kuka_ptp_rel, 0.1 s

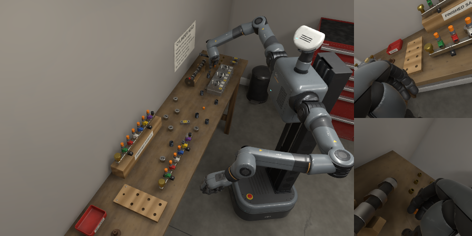R joints -1 108 -30 93 -112 76 -51, 349 -643 41, 5 -11 -99, -48 -87 7, 27, tips 17 29 122, 26 72 124, 6 72 124, -13 40 64. L joints 4 93 -5 108 81 -52 19, 560 463 162, 0 0 -100, -100 7 0, 41, tips 17 -18 124, 26 -75 124, 6 -76 125, -13 -40 67. Torso joints 664. Base. Camera 770 1046 1194, -6 -71 -71, -100 9 0

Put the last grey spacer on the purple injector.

R: PTP_REL {A1 -0.31, A2 1.05, A3 -0.28, A4 0.46, A5 0.73, A6 -2.13, A7 -3.05}
R: GRIP(38.1)
R: SET_thumb({thumb_x -0.3, thumb_y -10.0, thumb_z 1.7})
R: SET_index({index_x 0.4, index_y 3.7, index_z 0.5})
R: SET_middle({middle_x 0.0, middle_y 4.2, middle_z 1.3})
R: SET_ring({ring_x 0.0, ring_y 0.0, ring_z 1.9})
L: PTP_REL {A1 0.06, A2 -0.01, A3 -0.05, A4 0.01, A5 -0.04, A6 -0.02, A7 0.03}
